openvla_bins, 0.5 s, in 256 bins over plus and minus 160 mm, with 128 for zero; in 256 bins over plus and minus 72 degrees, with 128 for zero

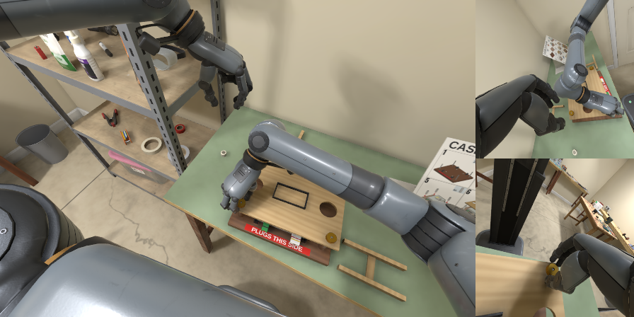R 9 125 611, 1 61 80, -77 51 -38, 29, tips 17 24 123, 26 69 125, 6 70 124, -13 40 67. L -26 -127 465, 0 60 80, -100 0 0, 32, tips 17 -22 123, 26 -71 125, 6 -71 125, -13 -40 66. Base. Camera 1494, 0 -60 -80

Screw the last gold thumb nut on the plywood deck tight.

128 128 128 128 128 128 13 129 136 127 128 122 128 128 123 128 128 128 127 128 128 128 128 128 128 86 128 128 128 128 128 128 128 128 128 128 128 128 128 128 128
